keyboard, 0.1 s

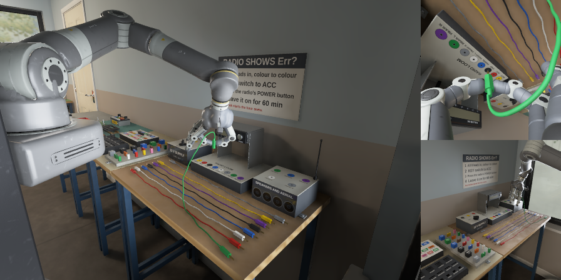R 13 277 842, -11 92 38, -99 -10 -4, 8, tips 0 -20 157, 30 94 176, 0 11 160, -30 95 177. Base. Camera 1323, 0 29 96, 100 -1 0

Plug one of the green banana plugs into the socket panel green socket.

> d22 f8 w2 i1 q1 x8
